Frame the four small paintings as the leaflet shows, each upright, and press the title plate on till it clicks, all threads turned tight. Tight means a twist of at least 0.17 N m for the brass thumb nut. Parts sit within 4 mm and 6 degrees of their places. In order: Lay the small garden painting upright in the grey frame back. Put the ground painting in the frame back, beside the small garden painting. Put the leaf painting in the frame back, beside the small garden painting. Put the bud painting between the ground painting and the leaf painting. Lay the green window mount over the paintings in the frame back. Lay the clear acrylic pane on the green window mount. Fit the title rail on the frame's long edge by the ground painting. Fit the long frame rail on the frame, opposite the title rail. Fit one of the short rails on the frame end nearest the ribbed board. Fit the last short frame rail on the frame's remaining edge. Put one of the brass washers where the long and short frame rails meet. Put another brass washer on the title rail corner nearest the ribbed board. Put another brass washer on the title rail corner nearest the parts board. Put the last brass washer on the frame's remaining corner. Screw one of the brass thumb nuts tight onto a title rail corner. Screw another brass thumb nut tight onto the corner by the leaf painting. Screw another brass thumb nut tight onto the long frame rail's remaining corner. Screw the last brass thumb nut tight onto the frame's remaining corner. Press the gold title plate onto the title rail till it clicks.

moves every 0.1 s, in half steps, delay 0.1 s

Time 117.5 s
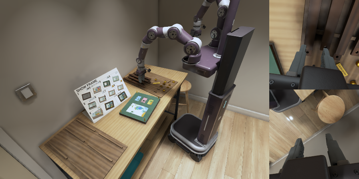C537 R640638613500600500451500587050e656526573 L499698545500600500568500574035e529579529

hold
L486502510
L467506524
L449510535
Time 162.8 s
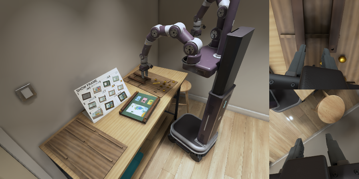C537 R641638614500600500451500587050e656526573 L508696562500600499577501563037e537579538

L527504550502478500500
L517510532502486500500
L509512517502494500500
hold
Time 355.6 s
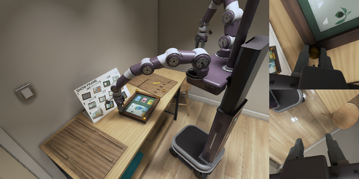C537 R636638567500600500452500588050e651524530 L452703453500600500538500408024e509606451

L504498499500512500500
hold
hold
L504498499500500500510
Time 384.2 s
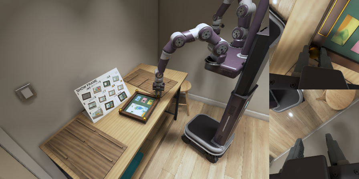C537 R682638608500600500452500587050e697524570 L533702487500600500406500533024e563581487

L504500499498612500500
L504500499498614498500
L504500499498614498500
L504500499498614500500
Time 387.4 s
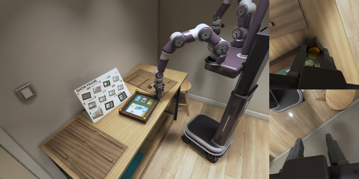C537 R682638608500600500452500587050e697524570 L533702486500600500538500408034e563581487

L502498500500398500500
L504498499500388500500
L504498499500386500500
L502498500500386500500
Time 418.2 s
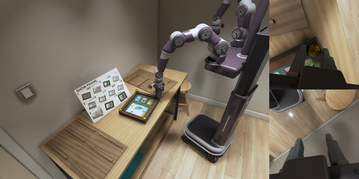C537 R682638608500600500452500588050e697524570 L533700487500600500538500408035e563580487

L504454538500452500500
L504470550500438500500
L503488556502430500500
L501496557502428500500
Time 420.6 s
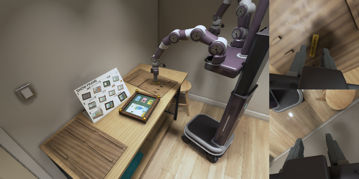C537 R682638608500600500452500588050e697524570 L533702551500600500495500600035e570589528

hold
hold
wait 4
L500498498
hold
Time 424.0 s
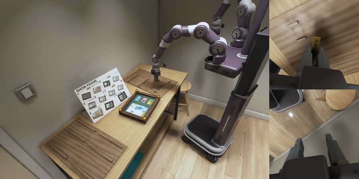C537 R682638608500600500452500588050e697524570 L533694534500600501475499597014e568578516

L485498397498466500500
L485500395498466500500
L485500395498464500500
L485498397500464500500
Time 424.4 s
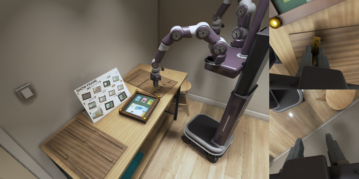C537 R682638608500600500452500588050e697524570 L529694512500600500451500587014e565576502

L483498397500466500500
L483498397498466500500
L486498401498466500500
L489500407498468500500
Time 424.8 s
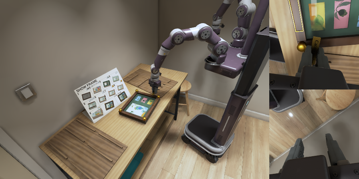C537 R682638608500600500452500588050e697524570 L525694487500600501427500569014e562577487

L489500421498472500500
L492504437498478500500
L495508458498486500500
L500512478498492500500
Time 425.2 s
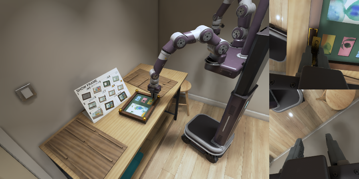C537 R682638608500600500452500588050e697524570 L522694470500600500415500552014e562579476

L500506490
hold
L502498500
hold
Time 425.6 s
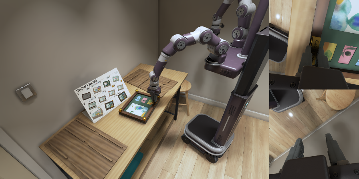C537 R682638608500600500452500587050e697524570 L522696467500600500413500549014e561581475

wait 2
L504502501
L505506505
L505506507
L505506505
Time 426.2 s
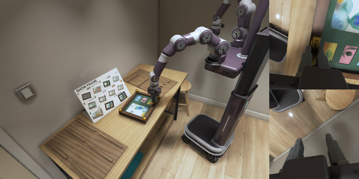C537 R682638608500600500452500587050e697524570 L522697467500600499413501549014e561582475

L507506505
L505506505
L505506505
L507508507
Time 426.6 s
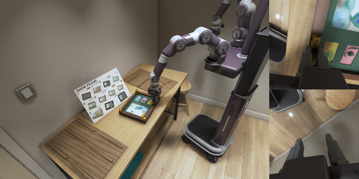C537 R682638608500600500452500588050e697524570 L523699468500600499413500549014e561583476

L507508507
L505506505
L504506501
L504508501
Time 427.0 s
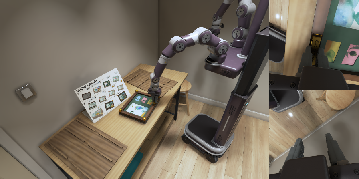C537 R682638608500600500452500588050e697524570 L523701470500600499413501549014e561585476

L502510502
L502510502
L504508501
L502498500
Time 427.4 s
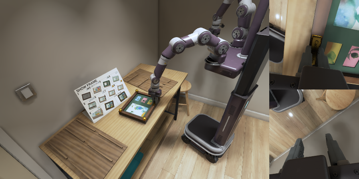C537 R682638608500600500452500587050e697524570 L523704470500600499413501549014e560587476

hold
L502498502
hold
hold
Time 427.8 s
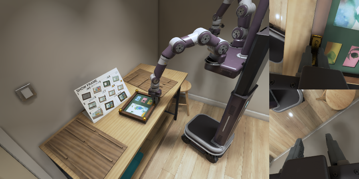C537 R682638608500600500452500588050e697524570 L523703470500600499413501549014e560587476

hold
L504502501
L504508501
L504512501
L504516501502500500500
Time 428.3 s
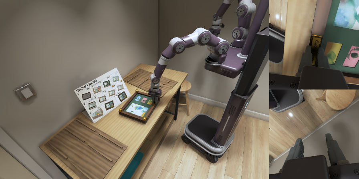C537 R682638608500600500452500587050e697524570 L523704470500600499413500549014e560587476

L504520501
L504522501
hold
hold
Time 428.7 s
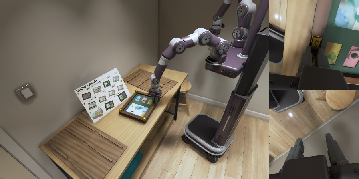C537 R683638608500600500452500587050e697524570 L523704470499600499413500549014e560588476

hold
L504512501
L504502501
L504498501
L504494501
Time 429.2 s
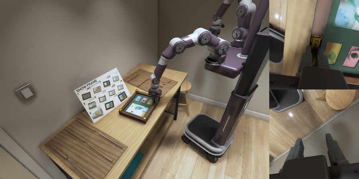C537 R682638608500600500452500588050e697524570 L523704470500600500413500549014e560587476

hold
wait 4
L502496500500500500500
hold
hold
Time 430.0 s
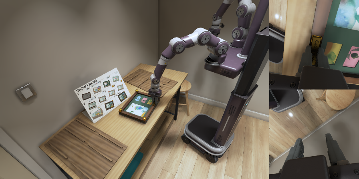C537 R682638608500600500452500588050e697524570 L523704470500600499413500549014e560587476

hold
L502498500
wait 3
L502498500500500500540
L502498500500500500540
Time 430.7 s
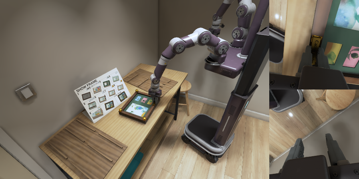C537 R682638608500600500452500588050e697524570 L523704470500600499413500549014e560587476

L502498500500500500540
L502498500500500500510
L504492499
L504474501
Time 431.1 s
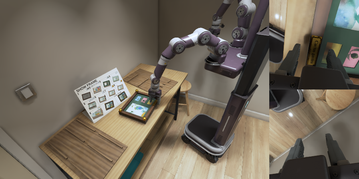C537 R682638608500600500452500588050e697524570 L523704470500600499413500549060e560587476

L509452503
L519432505
L535420504
L554418507
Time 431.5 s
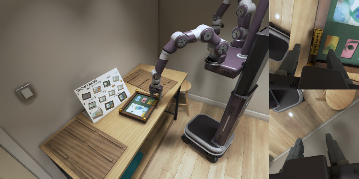C537 R682638608500600500452500588050e697524570 L526692471499600499413500549060e563578477

L566424509502500498500
L570428509
L566434509
L556444509
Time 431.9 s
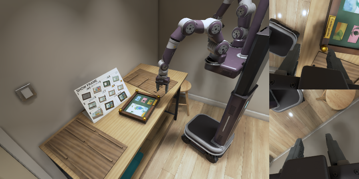C537 R682638608500600500452500587050e697524570 L540676472499600500413499549060e573559478

L546456507
L533468505
L523478502
hold
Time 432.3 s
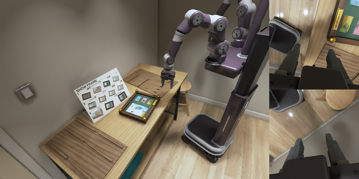C537 R682638608500600500452500587050e697524570 L548667474499600500413500549060e582549479

L504496499
hold
hold
hold
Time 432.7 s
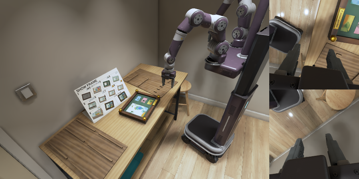C537 R682638608500600500452500588050e697524570 L549666474500600500413500549060e583548479

hold
hold
hold
hold
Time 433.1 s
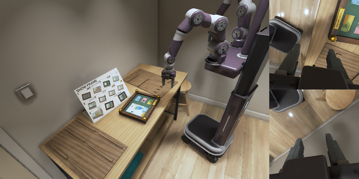C537 R682638608500600500452500588050e697524570 L549666474500600500413500549060e583548479

done
